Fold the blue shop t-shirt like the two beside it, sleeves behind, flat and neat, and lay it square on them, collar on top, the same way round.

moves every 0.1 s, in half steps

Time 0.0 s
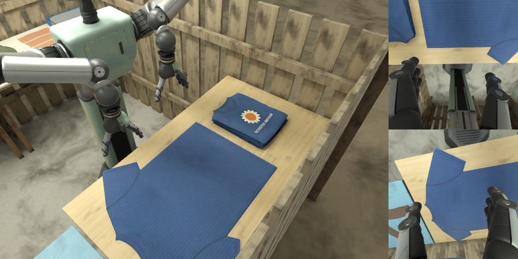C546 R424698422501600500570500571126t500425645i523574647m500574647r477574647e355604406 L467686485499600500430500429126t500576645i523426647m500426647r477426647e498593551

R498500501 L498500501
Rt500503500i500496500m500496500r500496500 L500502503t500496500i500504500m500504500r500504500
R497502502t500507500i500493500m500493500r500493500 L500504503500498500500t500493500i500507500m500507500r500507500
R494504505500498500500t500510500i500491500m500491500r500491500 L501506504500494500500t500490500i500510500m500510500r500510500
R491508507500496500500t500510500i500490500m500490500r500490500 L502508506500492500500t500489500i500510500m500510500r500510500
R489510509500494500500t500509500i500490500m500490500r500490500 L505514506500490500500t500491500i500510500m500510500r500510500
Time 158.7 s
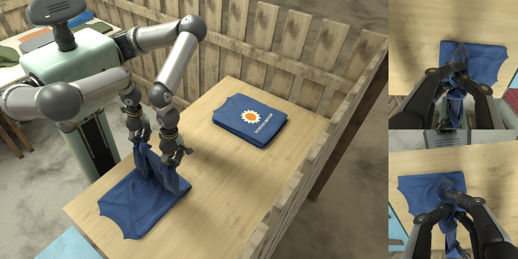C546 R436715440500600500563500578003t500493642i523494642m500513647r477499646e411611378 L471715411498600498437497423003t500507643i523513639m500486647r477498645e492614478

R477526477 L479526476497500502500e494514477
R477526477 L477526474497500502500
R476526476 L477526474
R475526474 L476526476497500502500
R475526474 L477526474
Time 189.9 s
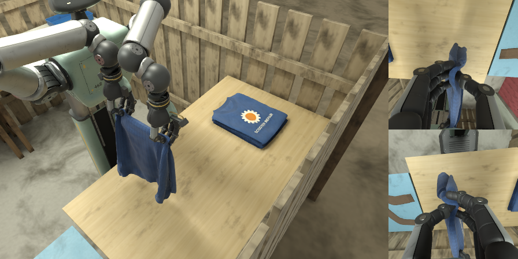C546 R430666430500600500563500578001t500496642i523496640m500514648r477506645e371584384 L470667398500600500437500422005t500510643i523494644m500487646r477494644e462590476

hold
hold
R498500501500502500500
hold
hold
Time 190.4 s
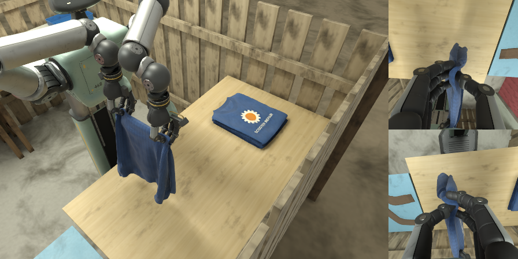C546 R430666431500600500563500577001t500496642i523496640m500514648r477506645e371584384 L470666398500600500437500422005t500510643i523494644m500487646r477494644e462589476

hold
hold
hold
L500500503
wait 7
R499500506500498500500 L499500506
R501502507 L502500509500498500500
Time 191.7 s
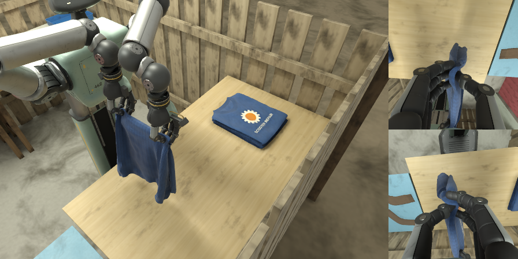C546 R430666431500600500563500578001t500496642i523496640m500514648r477506645e371584384 L470666399500600500437500422005t500510643i523494644m500487646r477494644e462589477

R501502507500496500500 L504500512499496498500
R500500510 L505500513499496498500
R501500512499496498500 L506500518500494500500
R501502512499494498500 L509500521500494500500
R500502513500492500500 L510502523500494500500
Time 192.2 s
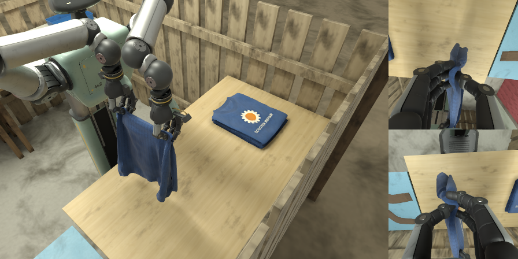C546 R430666433500600500560500580001t500496642i523496640m500514648r477506645e373584384 L472667402500600500440500420005t500510643i523494644m500487646r477494644e466588480

R501502514500492500500 L510502525498492501500
R503502513500492500500 L511502527498490501500
R502502516500490500500 L513502530500490500500
R504502518500490500500 L513502533500490500500
R504504518500488500500e510492513 L512502534500490500500
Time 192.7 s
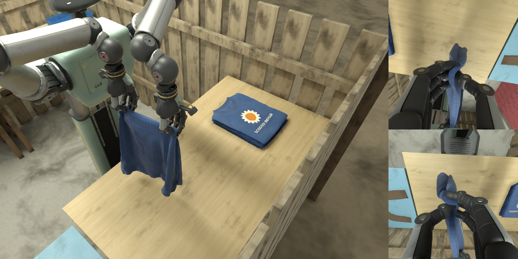C546 R431667436500600500552500585001t500496642i523496640m500514648r477506645e375584386 L475667409500600499448500415005t500510643i523494644m500487646r477494644e473587487

R504504518500488500500 L514504535500488500500
R502504519500488500500 L515504539500486500500e521492530
R505502519500488500500 L516502540500486500500e514486535
R505502519500486500500 L516502540500486500500e518488536
R503504520500486500500 L516504543500486500500
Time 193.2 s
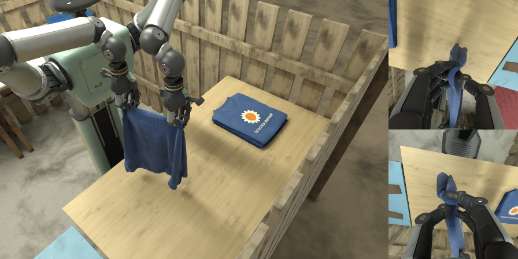C546 R433668441500600500542500591001t500496642i523496640m500514648r477506645e378582389 L480668419500600500459500409005t500510643i523494644m500487646r477494644e479584496

R506504521500486500500 L516504543500486500500t500476486
R506504521500486500500 L517504545500486500500m500517493
R507504522500484500500 L517504548501486502500
R507504522500484500500 L515504549501484502500
R507504522500484500500 L517504548500484500500
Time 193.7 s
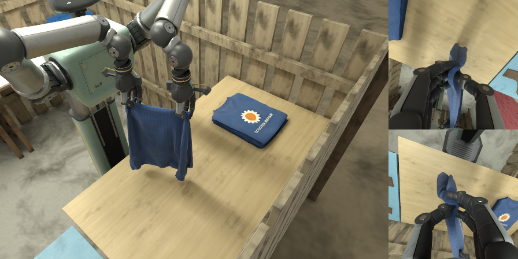C546 R435669446500600500528500596001t500496641i523496640m500514648r477506645e383581392 L484670432500600500472500404004t500509643i523494644m500487646r477494644e486585507

R509504521500484500500 L517504548500484500500i500510496
R509506521500484500500 L517504550500484500500
R509506521500484500500 L515504552500484500500
R510504523500484500500 L515504552500482500500
R510504523499484498500 L514504550500482500500e504494548
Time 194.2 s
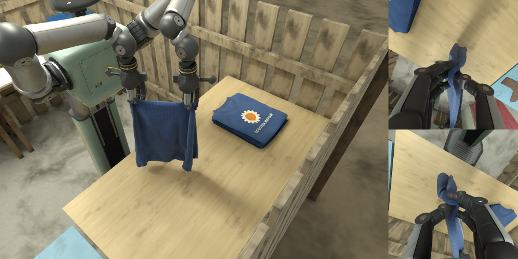C546 R438670452500600500513500599000t500496641i523496640m500514648r477506645e389581396 L489671445500600500487500401004t500509643i523494644m500487646r477494644e493586520

R512504521499484498500 L514504550500484500500e494486548
R510504520500482500500 L512502551500484500500t500476486r500511495e501494547
R510504520500482500500 L512504551500482500500e509502547
R512506521500484500500 L514506550500482500500
R512506521500484500500 L514504550500484500500
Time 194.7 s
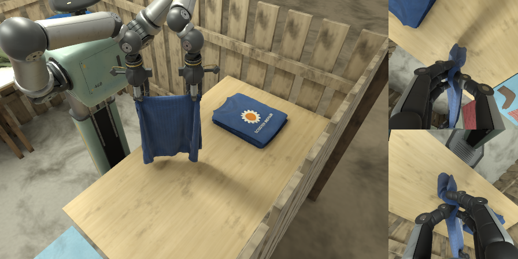C546 R442671457500600500497500600000t500496641i523496640m500514648r477506645e394580401 L493672459500600499503500400004t500509642i523494644m500487646r477494644e494585534

R513504520500484500500 L513502549500484500500
R513504520500484500500 L510504548502484499500
R512504519500484500500 L510506548502484499500i500510495
R512504519500486500500e510496520 L510504545500484500500
R512504519502486499500e510496520 L510504545500486500500
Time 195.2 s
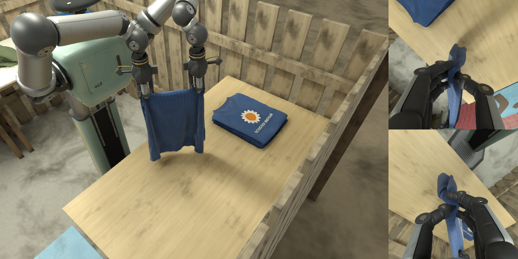C546 R446673462499600500483500598000t500497641i523496640m500515648r477506645e399580406 L497673471500600500518500402004t500508642i523494644m500487647r477494644e496589546

R513504520502484499500 L507504545500486500500
R512504519500486500500 L506502541500486500500
R511504517500486500500 L506504541500486500500
R512502516499488498500 L505504539500486500500
R511502514499488498500 L504502538502486499500
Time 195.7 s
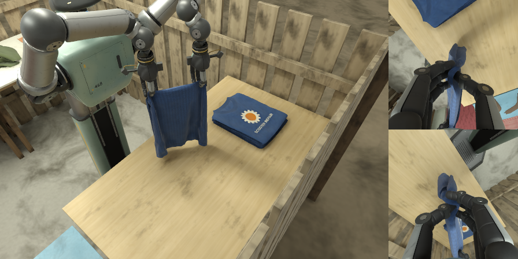C546 R450674467500600500469500595000t500497641i523496640m500515648r477506645e402579411 L499675483500600499531499405004t500508642i523494644m500487647r477494644e497593558

R510504515500488500500 L504502535500488500500
R510504515500488500500r500487494 L504502535500490500500e495510529
R511504514500490500500 L505502532500490500500e494508528
R510502513502490499500 L502502529500490500500
R506502511500490500500t500521487 L501502527500490500500
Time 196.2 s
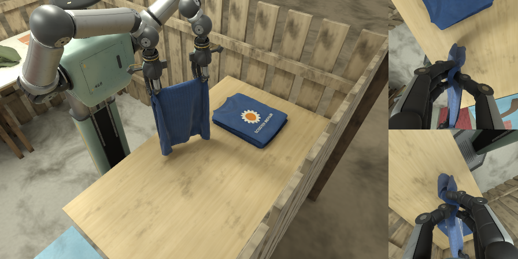C546 R454675471500600500459500591000t500497641i523496640m500515648r477505645e406580415 L501675492500600499540499408004t500508642i523494644m500487647r477494644e496596566

R506502511500492500500 L501502524502490499500
R506502511500494500500 L502502522502492499500
R503502508500494500500m500476490 L502502519500494500500
R505500506500494500500i500498500 L500500516500494500500
R504500505502494499500 L500500513
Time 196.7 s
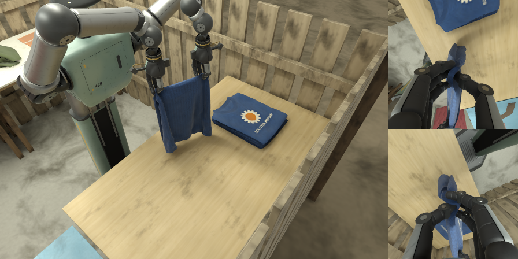C546 R457675474499600500454500589000t500497641i523495640m500515649r477505645e408580419 L502676498500600500546500411004t500508642i523494644m500486647r477494644e496599571

R501500504r500486493 L499500511500496500500
R498502501500498500500i500498499m500475489 L498500507
R497500502 L498500504500498500500
hold
hold
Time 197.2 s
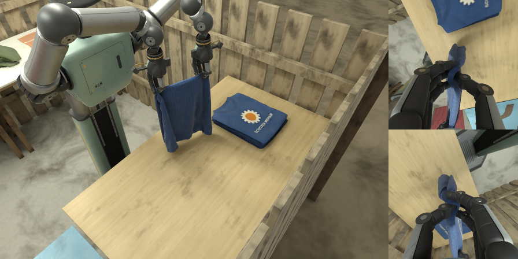C546 R457675475500600500452500588000t500497641i523494641m500515649r477505645e408580419 L502676499500600500548500412004t500508642i523494644m500486647r477494644e495601573

hold
R497500500
hold
hold
hold
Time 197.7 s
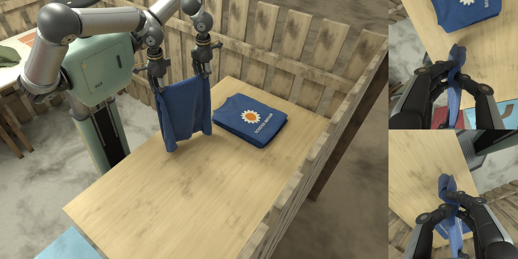C546 R457675475500600500452500588000t500497641i523494641m500515649r477505645e408580419 L502676499500600500548500412004t500508642i523494644m500486647r477494644e495600573

hold
hold
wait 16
B500501502
B499503513
B499508530
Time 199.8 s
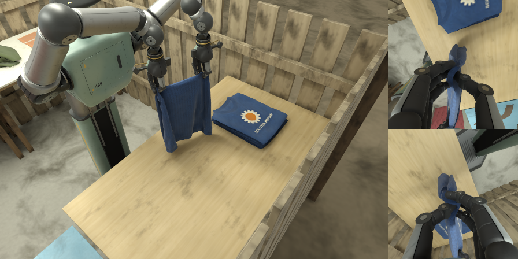C546 R458675476500600500450500587000t500497641i523494640m500515649r477505645e410580420 L502676501500600500549500413004t500508642i523494644m500486647r477494644e495600575

B498513546
B497517557
B496518561
B496517561
B497514552
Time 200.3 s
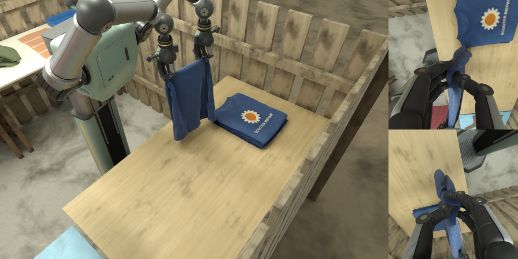C546 R465675501499600500434500575000t500497641i523494640m500515649r477505645e429580436 L503676535500600499566500425004t500508642i523495644m500486647r477494644e480601605

Lm500519492 B498510537
B499505520
B503505508
B511513507
B522525512
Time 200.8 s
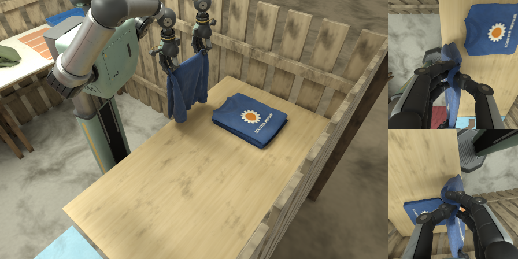C546 R467675510500600500428500569000t500497641i523494640m500515649r477505645e438580444 L503675547501600500572500431004t500508642i523495644m500486647r477494644e476600616

B530535517
B533540520
B532540520
B527533517
B519523512
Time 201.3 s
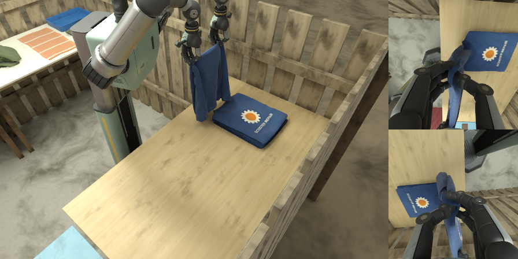C546 R492675530499600500423500564000t500498641i523494640m500515649r477505645e465580460 L525676569500600499577500436004t500508642i523495644m500486647r477494644e491601635

B508510505
hold
hold
hold
hold
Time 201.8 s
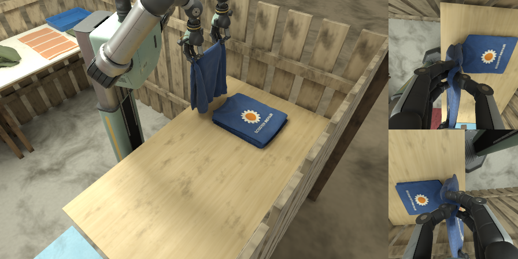C546 R493675531500600500423500563000t500498641i523494640m500515649r477505645e468580462 L525675571500600500577500436004t500508642i523495644m500486647r477494644e492600637

hold
hold
hold
hold
hold
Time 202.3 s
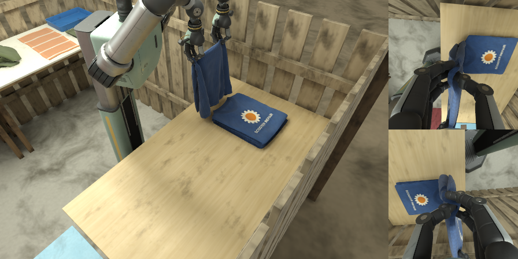C546 R493675532500600500423500563000t500498641i523494640m500515649r477505645e468580462 L526676571500600500577500437004t500508642i523495644m500486647r477494644e493600637

hold
hold
hold
hold
hold
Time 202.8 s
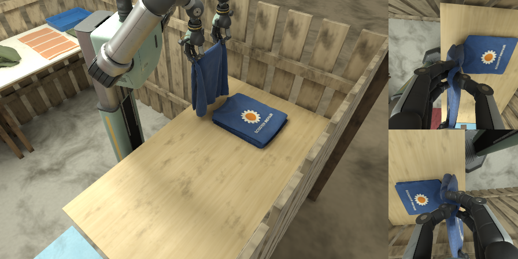C546 R494675532500600500423500563000t500498641i523494640m500515649r477505645e469580462 L526676571500600500577500437004t500508642i523495644m500486647r477494644e493600637

hold
hold
hold
hold
hold
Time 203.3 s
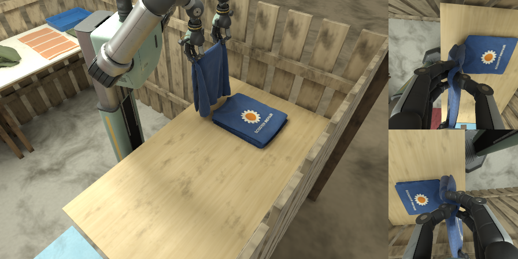C546 R494675532500600500423500563000t500498641i523494640m500515649r477505645e468580462 L526676571500600500577500437004t500508642i523495644m500486647r477494644e493600637

hold
hold
hold
hold
hold
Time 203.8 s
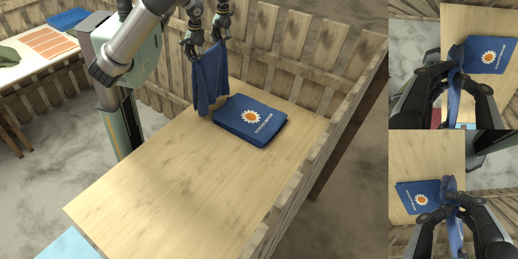C546 R494675532500600500423500563000t500498641i523494640m500515649r477505645e468580462 L526676571500600500577500437004t500508642i523495644m500486647r477494644e493600637

hold
hold
hold
hold
hold
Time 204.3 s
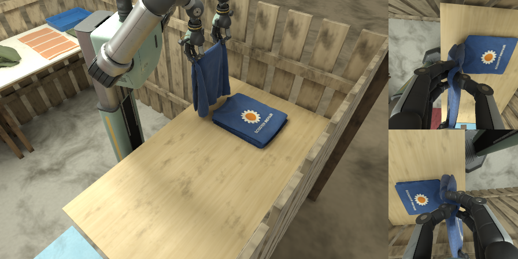C546 R494675532500600500423500563000t500498641i523494640m500515649r477505645e468580462 L526676571500600500577500437004t500508642i523495644m500486647r477494644e493600637

hold
hold
hold
R498500501 L498500501
R500500503 L500500503
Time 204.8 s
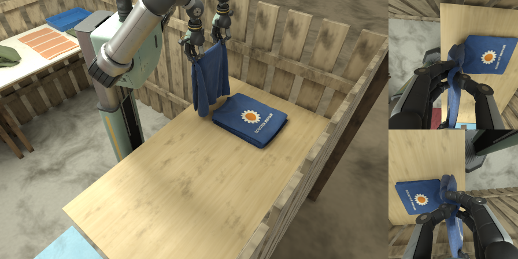C546 R494675532500600500423500563000t500498641i523494640m500515649r477505645e469580462 L526676572500600500577500437004t500508642i523495644m500486647r477494644e493601637

R502500506 L503500508e491494502
R506500511 L504500512e490494503
R507502512 L505500513e492498503
R508504514 L508502517e494502505
R510504515 L511502517e495502504
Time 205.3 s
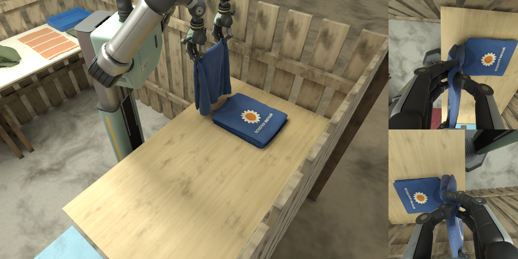C546 R496676536499600500423500563000t500498641i523494640m500515649r477505645e469581466 L529677575500600500577500436004t500508642i523495644m500486647r477494644e491600638

R510504515 L512504516e498502504
R510506513 L510506513e498504504
R509510511 L509508511e500504503
R507510509 L509508511
R507508509 L507508509
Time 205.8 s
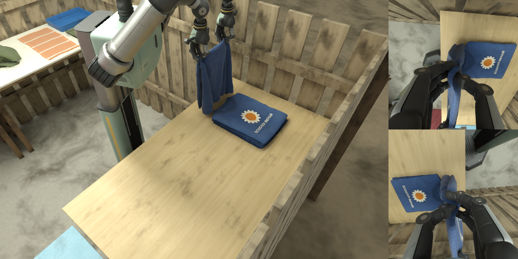C546 R500678540499600500423500563000t500498641i523494640m500515649r477505645e471582471 L532679579500600500577500437004t500508642i523495644m500486647r477494644e490601639

R507510505 L506510508
R507512502 L505510503
R506512498 L507510499
R505512496 L508512497
R505512496 L506512495
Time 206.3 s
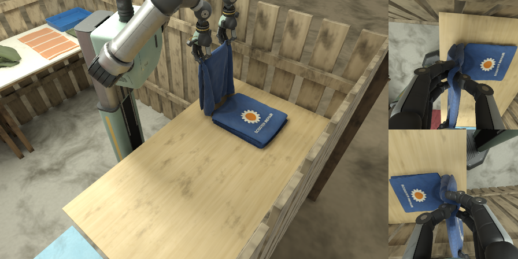C546 R502681540499600500423500563000t500498641i523494640m500515649r477505645e473584473 L534682580500600500577500437004t500508642i523495644m500486647r477494644e492603639

R505512496 L505510496
R502508496 L503506498
R499504496 L500504497
hold
hold
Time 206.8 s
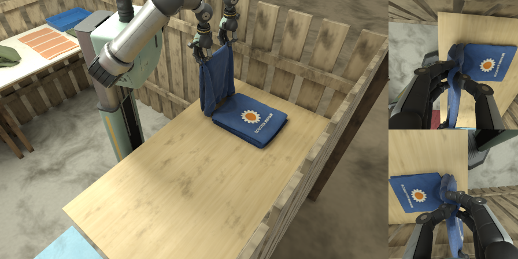C546 R503683540500600500423500563000t500498641i523494640m500515649r477505645e474585473 L535684579500600500577500437004t500508642i523495644m500486647r477494644e493603639

hold
hold
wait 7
B503499500
B513495500
B526489500
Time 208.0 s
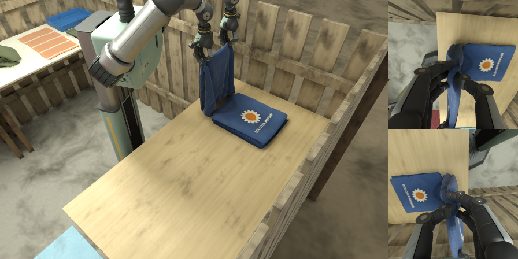C546 R505682538500600499423500563000t500498641i523494640m500515649r477505645e476585471 L537683578501600499577499437004t500508642i523495644m500486647r477494644e495603638

B537484500
B539483500
B534486500
B521491500
hold
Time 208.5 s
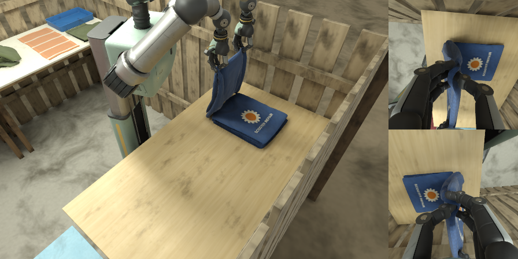C546 R521683525499600500423499563000t500498641i523494640m500515649r477505645e490585459 L553684564500600500577500437004t500508642i523495644m500486647r477494644e509603625

hold
hold
hold
hold
hold
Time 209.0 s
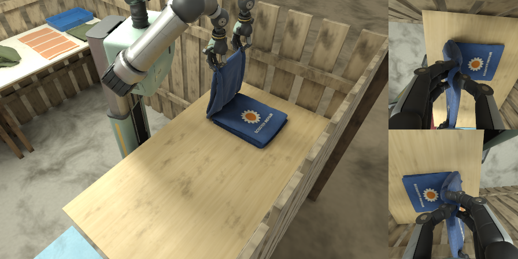C546 R519683526499600500423500563000t500498641i523494640m500515649r477505645e490585459 L552684566500600500577500437004t500508642i523495644m500486647r477494644e509603625

hold
hold
hold
hold
hold
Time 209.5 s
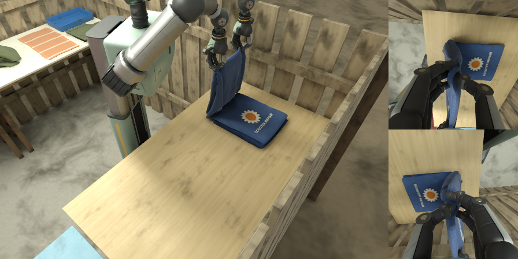C546 R519683526500600500423500563000t500498641i523494640m500515649r477505645e490585459 L552684566500600500577500437004t500508642i523495644m500486647r477494644e509603625

hold
hold
hold
hold
hold
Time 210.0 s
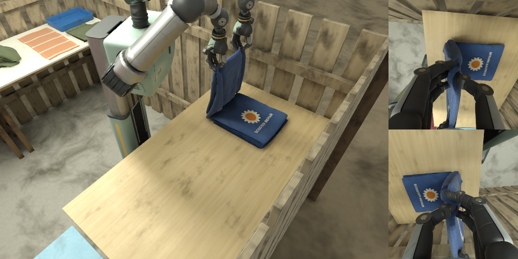C546 R519683526500600500423500563000t500498641i523494640m500515649r477505645e490585459 L551684566500600500577500437004t500508642i523495644m500486647r477494644e509603625

hold
hold
hold
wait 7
R498500497 L498500497
R501502494 L501500494
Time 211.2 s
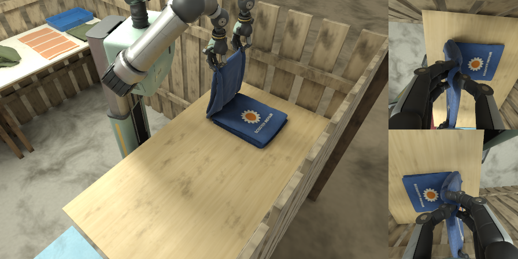C546 R519683526500600500423500563000t500498641i523494640m500515649r477505645e490585459 L552684565500600500577500437004t500508642i523495644m500486647r477494644e509603625

R504504492 L505502493
R509504488 L510504490
R512506486 L512508486
R515510483 L515508483
R516512482 L518510484
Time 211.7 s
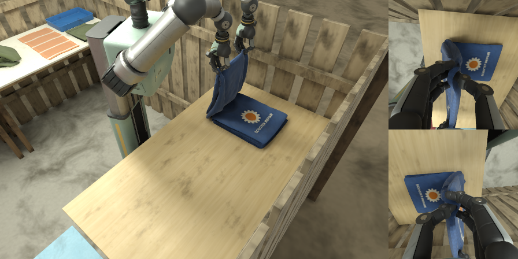C546 R523685523499600500423500563000t500498641i523494640m500515649r477505645e491586457 L555686562500600500577500437004t500508642i523495644m500486647r477494644e512602622

R518512481 L521512481
R521514478 L521514478
R523516477 L523514477
R524518476 L526516477
R526520475 L527518476
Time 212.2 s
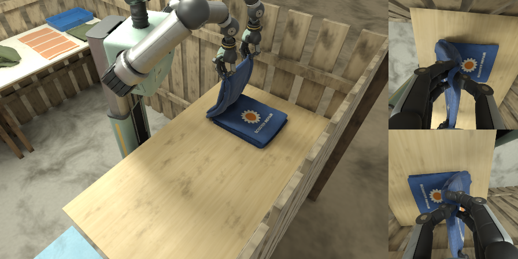C546 R530689517499600500423500563000t500498641i523494640m500515649r477505645e493589455 L562690557500600500577500437004t500508642i523495644m500486647r477494644e518601615

R526522475 L526520475
R526524475 L526522475e526498465
R526524472 L526524475e526500465
R526524475 L527524476
R526526475 L527524476e529516472
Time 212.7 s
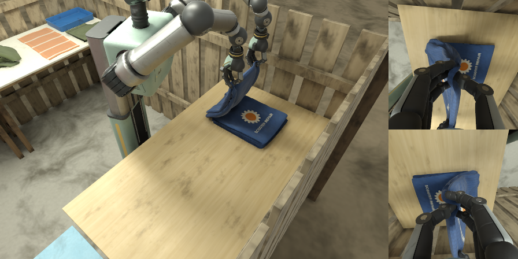C546 R538696511499600500423500563000t500498641i523494640m500515649r477505645e497593453 L571697550500600500577500437004t500508642i523495644m500486647r477494644e525601606

R524528476 L527526476e532526475
R524528476 L526528477e530524474
R524528476 L526528477
R523528477 L524528479
R521530478 L522528480e523522474
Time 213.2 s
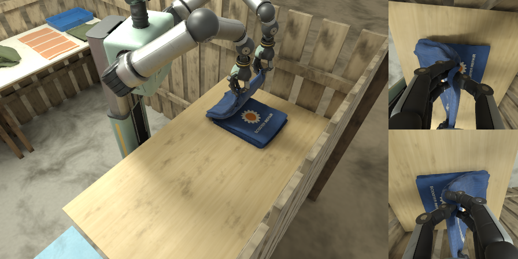C546 R546704504499600500423500563000t500498641i523494640m500515649r477505645e500598452 L578705544500600500577500437004t500508642i523495644m500486647r477494644e533606599

R521528481 L521526481e524530479
R519526482 L519526482e522528480
R516526482 L518524484
R513524485 L515524486
R512522486 L513522487
